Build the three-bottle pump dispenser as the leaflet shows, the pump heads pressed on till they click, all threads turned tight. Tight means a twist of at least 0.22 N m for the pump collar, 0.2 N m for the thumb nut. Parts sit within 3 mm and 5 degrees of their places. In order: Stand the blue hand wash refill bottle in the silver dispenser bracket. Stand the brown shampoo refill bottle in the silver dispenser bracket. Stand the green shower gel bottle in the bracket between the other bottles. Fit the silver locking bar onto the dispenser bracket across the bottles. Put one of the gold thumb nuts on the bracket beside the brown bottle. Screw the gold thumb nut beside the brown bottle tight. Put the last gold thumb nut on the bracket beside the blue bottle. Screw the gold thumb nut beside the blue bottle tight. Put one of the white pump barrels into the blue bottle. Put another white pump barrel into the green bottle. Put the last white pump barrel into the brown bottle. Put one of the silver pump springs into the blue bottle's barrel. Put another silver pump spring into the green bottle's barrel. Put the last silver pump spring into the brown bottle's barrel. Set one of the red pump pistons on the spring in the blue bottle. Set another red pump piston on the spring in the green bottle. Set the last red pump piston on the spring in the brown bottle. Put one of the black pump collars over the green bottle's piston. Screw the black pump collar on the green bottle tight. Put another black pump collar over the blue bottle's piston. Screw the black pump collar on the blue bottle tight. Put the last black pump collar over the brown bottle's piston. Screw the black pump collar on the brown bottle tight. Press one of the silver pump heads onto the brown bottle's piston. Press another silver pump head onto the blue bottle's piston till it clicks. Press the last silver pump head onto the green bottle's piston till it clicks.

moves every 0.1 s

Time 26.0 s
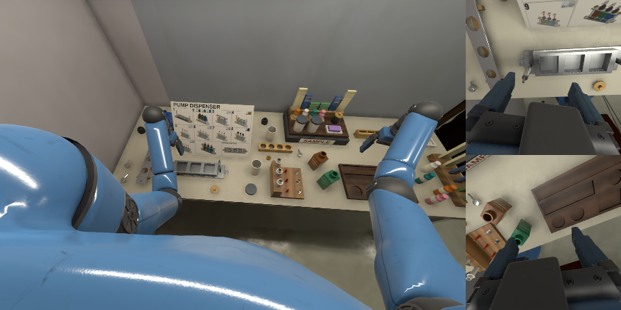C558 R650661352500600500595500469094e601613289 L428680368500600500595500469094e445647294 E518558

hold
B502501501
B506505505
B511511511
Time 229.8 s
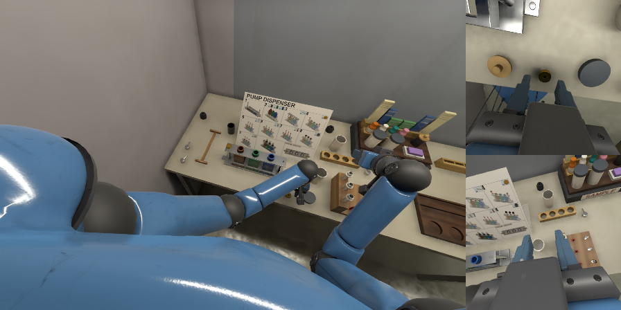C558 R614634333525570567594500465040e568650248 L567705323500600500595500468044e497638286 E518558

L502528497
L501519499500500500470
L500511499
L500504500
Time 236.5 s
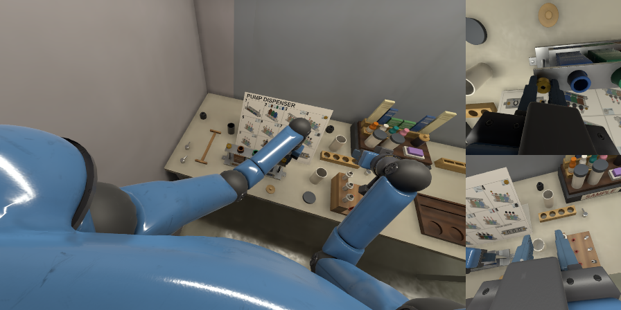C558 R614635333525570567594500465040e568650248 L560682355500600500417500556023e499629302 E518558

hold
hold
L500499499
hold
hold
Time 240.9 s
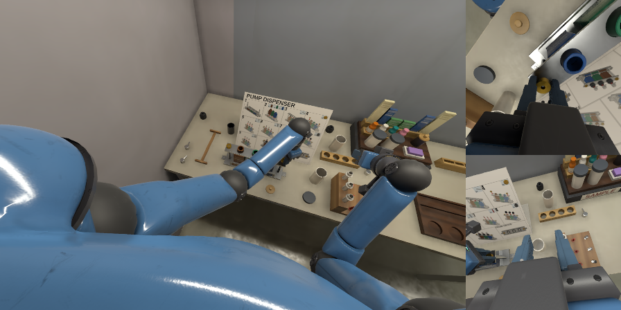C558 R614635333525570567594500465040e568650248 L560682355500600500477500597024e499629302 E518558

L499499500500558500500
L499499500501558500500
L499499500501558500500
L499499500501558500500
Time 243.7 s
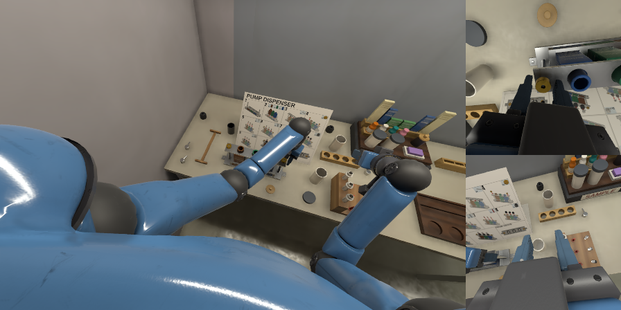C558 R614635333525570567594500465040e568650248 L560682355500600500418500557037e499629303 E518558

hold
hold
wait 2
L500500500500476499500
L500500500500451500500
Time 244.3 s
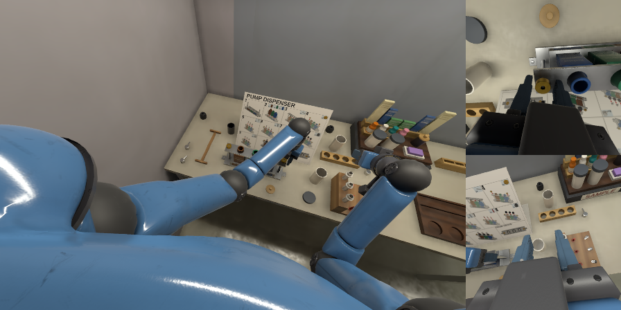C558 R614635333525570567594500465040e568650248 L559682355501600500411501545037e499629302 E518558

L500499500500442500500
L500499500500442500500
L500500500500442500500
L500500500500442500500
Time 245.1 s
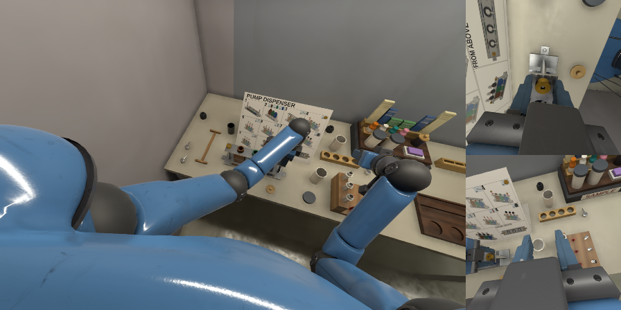C558 R614635333525570567594500465040e568650248 L560682355500600500473500404037e499629302 E518558

L500499500500442500500
L500499499500441500500
L499500500500441500500
L499500500500442499500
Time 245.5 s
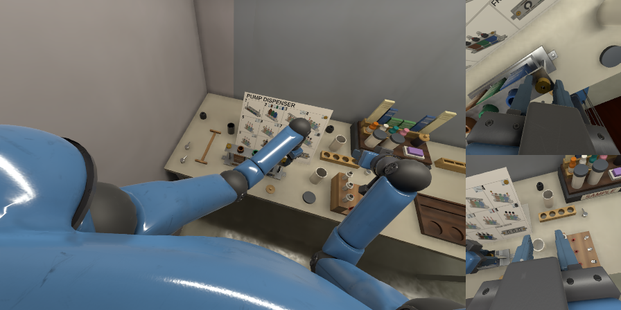C558 R614635333525570567594500465040e568650248 L560682355500600500549500413037e499629302 E518558

L500500500500442499500
L500500500499442500500
L500500500499442500500
L500499500500442500500
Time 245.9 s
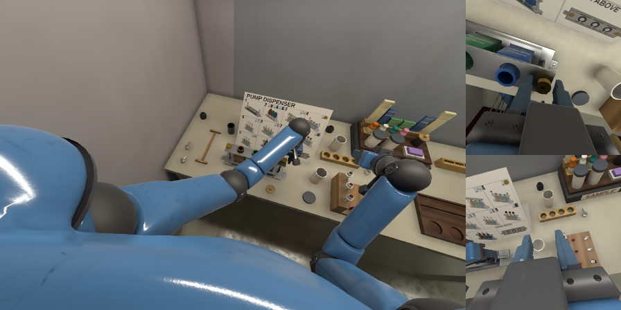C558 R614635333525570567594500465040e568650248 L560682355500600500600500493037e499629302 E518558

L500499499500442500500
L500500499500442500500
L500500500500442500500
L500499500500442499500
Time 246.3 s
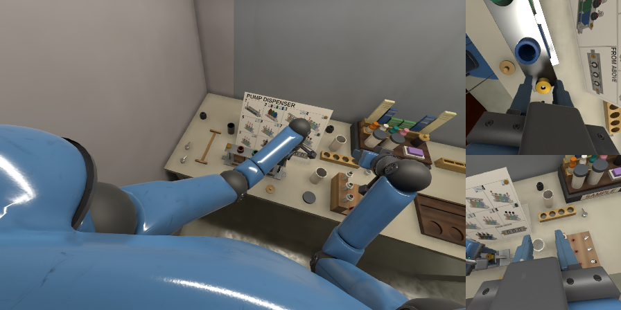C558 R614635333525570567594500465040e568650248 L560682355500600500568500573037e499629302 E518558

L500499500500442499500
L499500500499442500500
L500500500499441500500
L500500500500445500477
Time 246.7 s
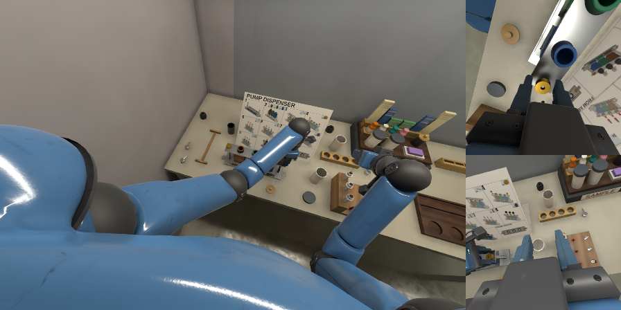C558 R614635333525570567594500465040e568650248 L560682355500600500486500599037e499629302 E518558

L500499500500464500500
L500499500500484500500
hold
L500500500500499500500
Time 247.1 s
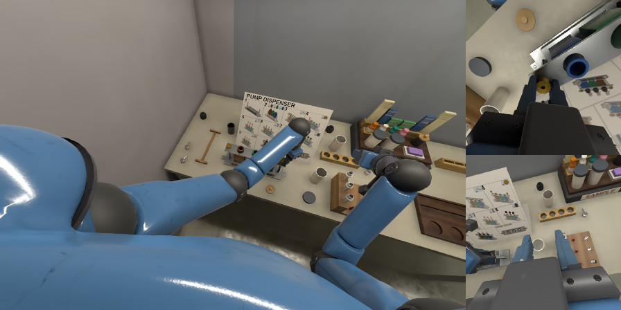C558 R614635333525570567594500465040e568650248 L560682355500600500454500589025e499629303 E518558

hold
hold
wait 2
L500500500501524500500
L500500500501549500500
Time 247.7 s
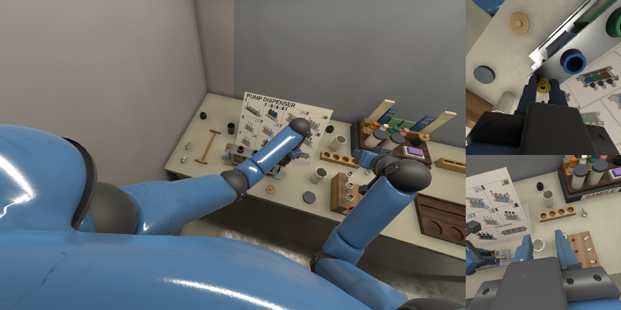C558 R614635333525570567594500465040e568650248 L560682355500600500477500597024e499629302 E518558

L500500500500558500500
L500500500500558500500
L500500500501558500500
L500500500501558500500
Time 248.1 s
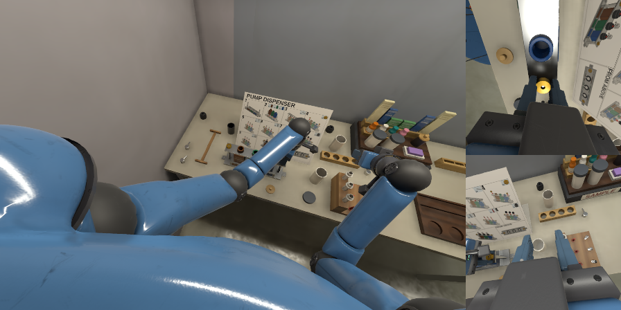C558 R614635333525570567594500465040e568650248 L560682355500600500561500579024e499629302 E518558

L500500500501558500500
L500500500500558500500
L500500500500558500500
L500500500500558500500
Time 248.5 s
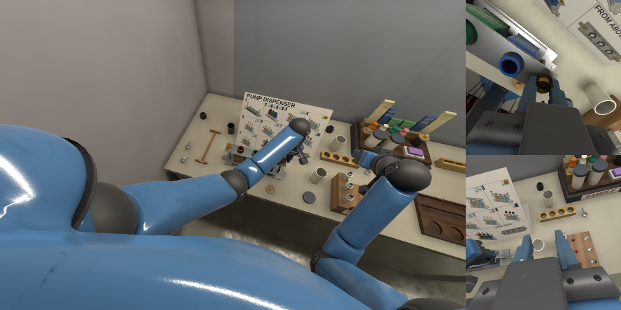C558 R614634333525570567594500465040e568650248 L560682355500600500600500503024e499629302 E518558

L500500500500559500500
L500500500500559500500
L500500500501558500500
L500500500501558500500
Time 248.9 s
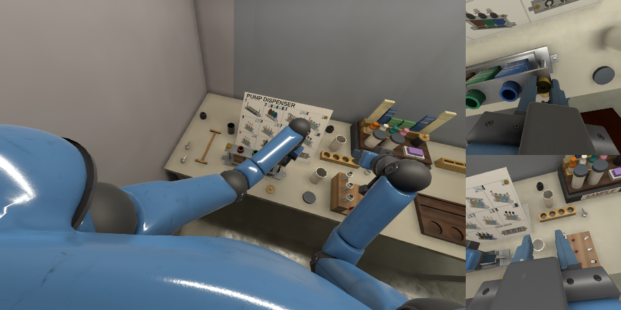C558 R614635333525570567594500465040e568650248 L560682355500600500565500424024e499629302 E518558

L500500500500558500500
L500500500500558500500
L500500500500558500500
L500500500501558500500
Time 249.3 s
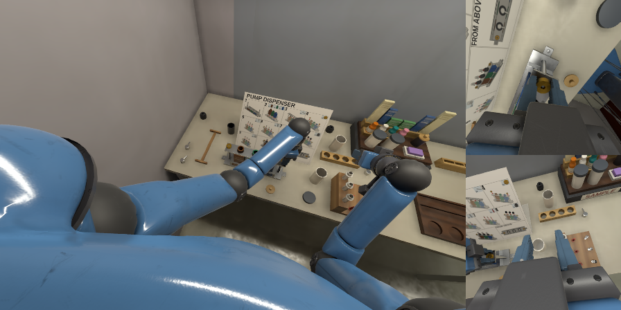C558 R614635333525570567594500465040e568650248 L560682355500600500483500401024e499629303 E518558

L500500500501558500500
L500500500501558500500
L500500500501558500500
L500500500501559500500
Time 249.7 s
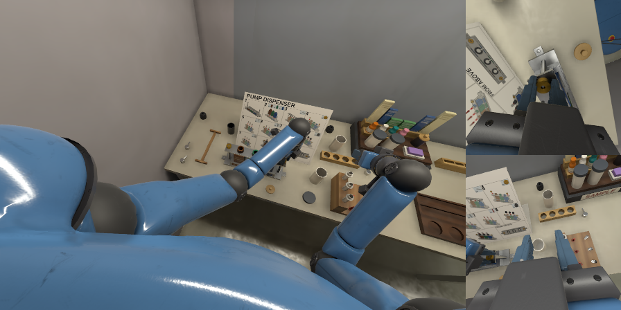C558 R614635333525570567594500465040e568650248 L560682355500600500413500451024e499629302 E518558

L500500500500559500500
L500500500500558500500
L500500500500558500500
L500500500500555500513
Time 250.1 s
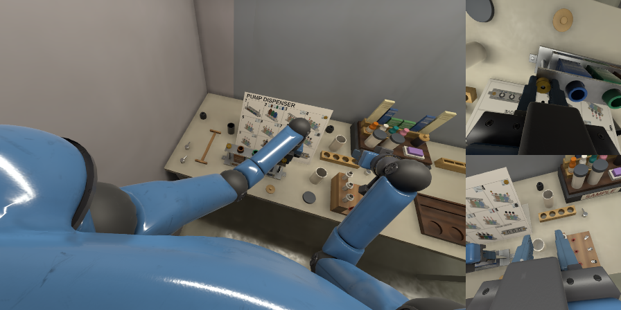C558 R614635333525570567594500465040e568650248 L560682355500600500407500536024e499629303 E518558

L500500500500536500500
L500500500500516500500
hold
L500500500500501499500
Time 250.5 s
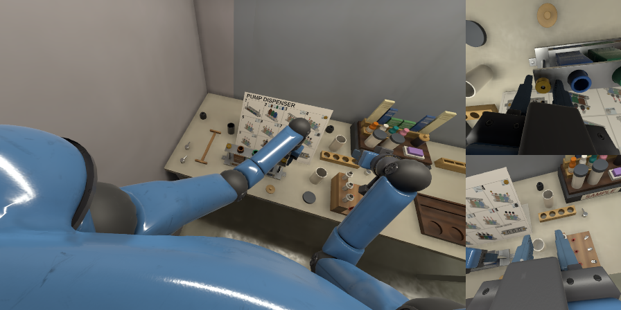C558 R614635333525570567594500465040e568650248 L560682355500600500418500557037e499629302 E518558

hold
L499499500500500500500
hold
hold
hold
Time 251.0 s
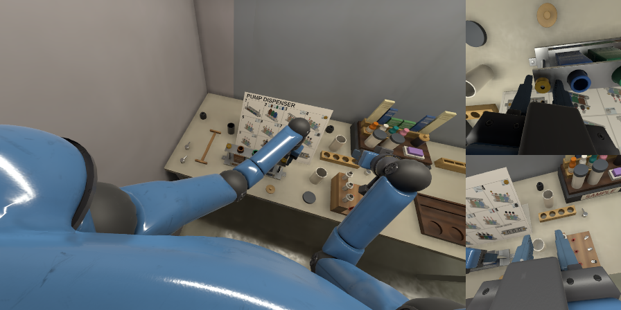C558 R614635333525570567594500465040e568650248 L559682355500600500418501558037e499629302 E518558

L500500499500475500500
L500500499500451500500
L500500500500443500500
L500500500500442500500
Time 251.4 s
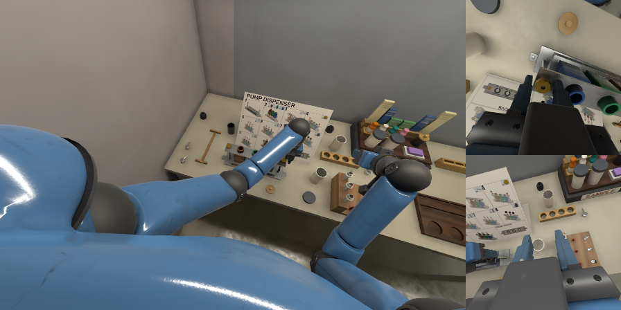C558 R614635333525570567594500465040e568650248 L560682355501600500400501503037e499629302 E518558

L500500500500442500500
L500500500499442500500
L500500500499442500500
L500499500500442500500
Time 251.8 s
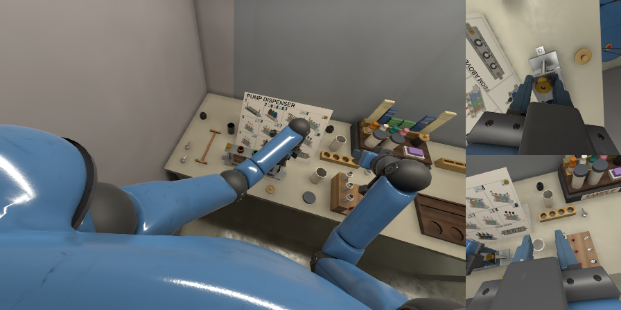C558 R614635333525570567594500465040e568650248 L560682355500600500435500424037e499629302 E518558

L500499499500442500500
L499500499500442500500
L499500500500442500500
L500500500499442500500
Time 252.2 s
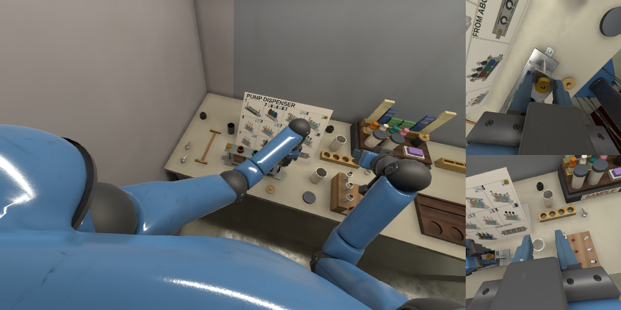C558 R614635333525570567594500465040e568650248 L559682355500600500506500400037e499629302 E518558

L500499500499441500500
L500499500500442500500
L500500500500442500500
L500500500500442500500
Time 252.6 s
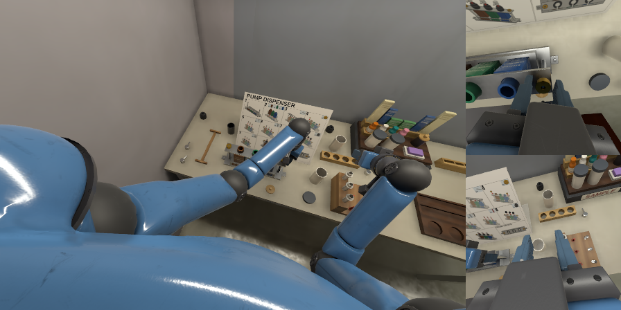C558 R614635333525570567594500465040e568650248 L559682355500600500587500451037e499629302 E518558

L500499500500442500500
L500499500500442499500
L500500500500442499500
L500500500500442500500
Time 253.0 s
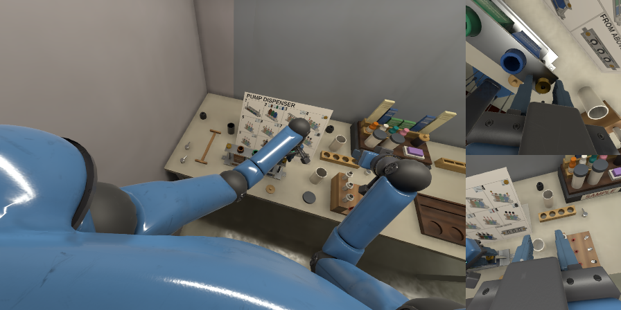C558 R614635333525570567594500465040e568650248 L560682355501600500593499536037e499629302 E518558

L500500499499442500500
L500500499499442500500
L499500500500442500500
L500499500500441500500
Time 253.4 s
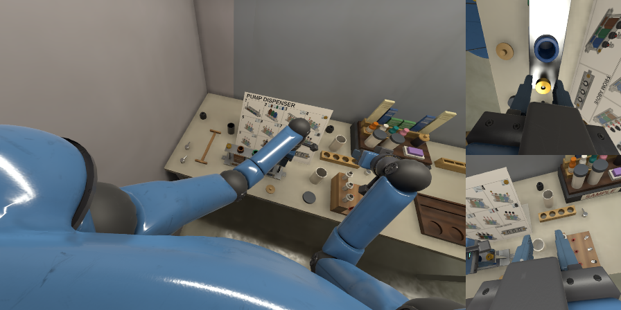C558 R614635333525570567594500465040e568650248 L559682355500600500531500595037e499629302 E518558

L500499500500441500500
L500500500500446500477
L500500500500464500500
L500500500500483500500
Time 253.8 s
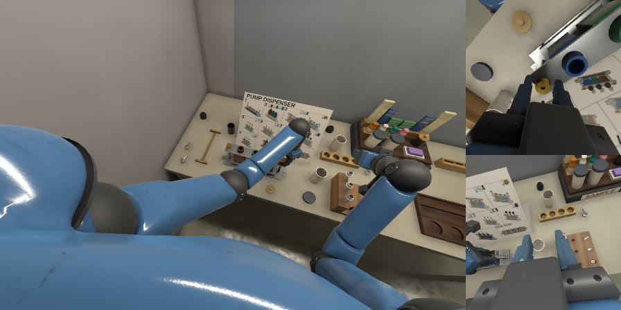C558 R614635333525570567594500465040e568650248 L560682355500600500458500591032e499629302 E518558

hold
hold
hold
hold
L500499500500524500500
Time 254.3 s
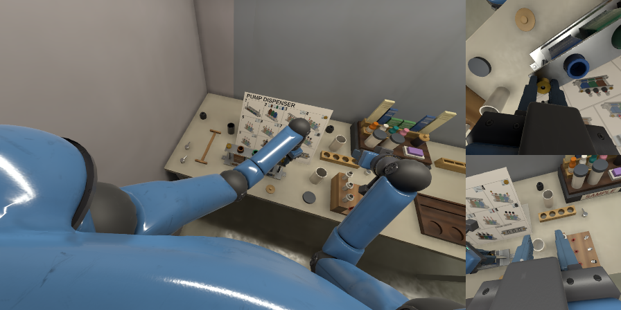C558 R614635333525570567594500465040e568650248 L560682355500600500454500589023e499629302 E518558

L500499500500549500500
L500499500501558500500
L500499500501558500500
L500499500501558500500
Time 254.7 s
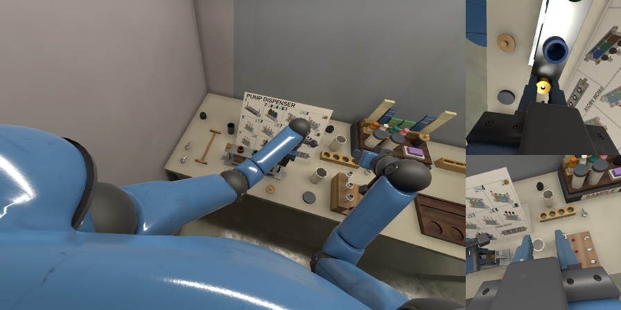C558 R614635333525570567594500465040e568650248 L560682354500600500532500595023e499629302 E518558

L500499500501558500500
L500499500501558500500
L500500500501558500500
L500500500500558500500
